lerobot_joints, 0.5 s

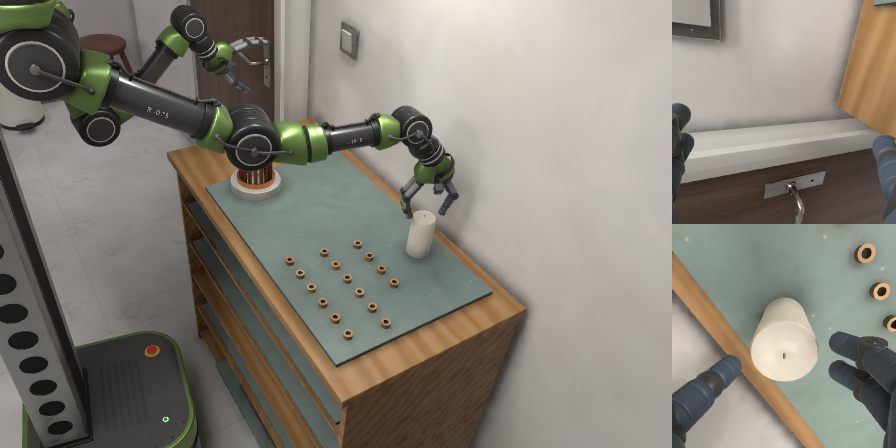R joints 4 54 40 -10 -54 -164, 819 -283 1005, 1 0 -100, -96 29 0, 63, tips 0 -40 145, 12 40 147, -12 40 147. L joints 12 2 132 0 -106 0, 575 327 1126, 91 19 -38, -37 -8 -93, 126, tips 0 75 145, 12 -74 147, -12 -74 147. Torso joints 697. Base. Camera 166 -1184 1825, 33 70 -63, 92 -37 6
{"right_j1.pos": 3.6, "right_j2.pos": 53.5, "right_j3.pos": 40.1, "right_j4.pos": -10.3, "right_j5.pos": -54.3, "right_j6.pos": -163.7, "right_grip.pos": 50, "right_thumb_x.pos": 0.0, "right_thumb_y.pos": -40.0, "right_thumb_z.pos": 145.3, "right_index_x.pos": 11.5, "right_index_y.pos": 40.5, "right_index_z.pos": 146.6, "right_middle_x.pos": -11.5, "right_middle_y.pos": 40.3, "right_middle_z.pos": 146.6, "left_j1.pos": 12.2, "left_j2.pos": 1.9, "left_j3.pos": 132.2, "left_j4.pos": 0.3, "left_j5.pos": -106.0, "left_j6.pos": 0.2, "left_grip.pos": 100, "left_thumb_x.pos": 0.0, "left_thumb_y.pos": 75.2, "left_thumb_z.pos": 145.4, "left_index_x.pos": 11.5, "left_index_y.pos": -74.1, "left_index_z.pos": 146.5, "left_middle_x.pos": -11.5, "left_middle_y.pos": -74.1, "left_middle_z.pos": 146.5, "t1.pos": 696.8, "forward.pos": 0.0, "left.pos": 0.0, "turn_left.pos": 0.0}

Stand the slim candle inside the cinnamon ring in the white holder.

{"right_j1.pos": 3.4, "right_j2.pos": 54.8, "right_j3.pos": 34.5, "right_j4.pos": -11.4, "right_j5.pos": -50.3, "right_j6.pos": -161.8, "right_grip.pos": 53, "right_thumb_x.pos": 0.0, "right_thumb_y.pos": -42.4, "right_thumb_z.pos": 145.3, "right_index_x.pos": 11.5, "right_index_y.pos": 41.7, "right_index_z.pos": 146.5, "right_middle_x.pos": -11.5, "right_middle_y.pos": 41.9, "right_middle_z.pos": 147.1, "left_j1.pos": 12.2, "left_j2.pos": 1.9, "left_j3.pos": 132.2, "left_j4.pos": 0.3, "left_j5.pos": -106.1, "left_j6.pos": 0.2, "left_grip.pos": 100, "left_thumb_x.pos": 0.0, "left_thumb_y.pos": 75.2, "left_thumb_z.pos": 145.4, "left_index_x.pos": 11.5, "left_index_y.pos": -74.1, "left_index_z.pos": 146.5, "left_middle_x.pos": -11.5, "left_middle_y.pos": -74.1, "left_middle_z.pos": 146.5, "t1.pos": 696.8, "forward.pos": 0.0, "left.pos": 0.0, "turn_left.pos": 0.0}
